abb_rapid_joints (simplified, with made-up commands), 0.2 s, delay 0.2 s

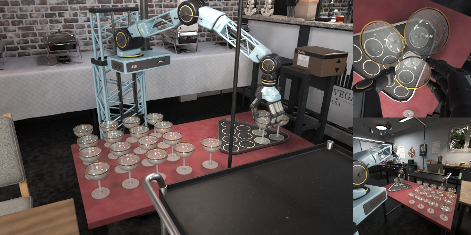R joints -9 66 8 57 -8 57 20, 923 189 119, 0 0 -100, 100 -6 0, 81, tips 0 -51 176, 30 42 178, 0 53 178, -30 45 178. Torso joints 551. Base. Camera 1633 -997 689, -70 61 -39, 66 75 -1
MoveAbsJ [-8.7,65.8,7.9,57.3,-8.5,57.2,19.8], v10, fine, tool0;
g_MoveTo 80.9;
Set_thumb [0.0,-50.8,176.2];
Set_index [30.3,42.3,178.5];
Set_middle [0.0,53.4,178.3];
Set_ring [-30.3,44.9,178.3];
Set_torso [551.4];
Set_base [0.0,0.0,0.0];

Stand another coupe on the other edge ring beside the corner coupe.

MoveAbsJ [-8.7,65.8,7.9,57.3,-8.5,57.1,19.7], v10, fine, tool0;
g_MoveTo 94.9;
Set_thumb [0.0,-58.8,176.2];
Set_index [30.3,48.2,179.4];
Set_middle [0.0,59.3,178.2];
Set_ring [-30.3,50.8,179.3];
